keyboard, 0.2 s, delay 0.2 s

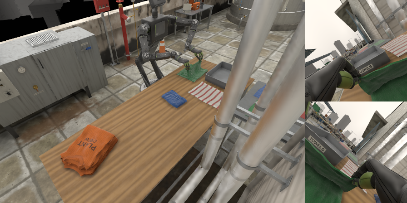R 348 996 1563, 38 83 -41, 67 -55 -50, 0, tips 13 40 126, 21 52 126, 5 52 126, -12 47 121, -28 49 109. L 511 990 1741, 39 82 -41, -65 56 51, 0, tips 14 -39 125, 22 -51 126, 4 -53 126, -12 -47 122, -28 -49 109. Base. Camera 1113, -3 68 73, 100 4 0

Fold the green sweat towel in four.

R> a14 f16 w11 L> a14 f15 w11
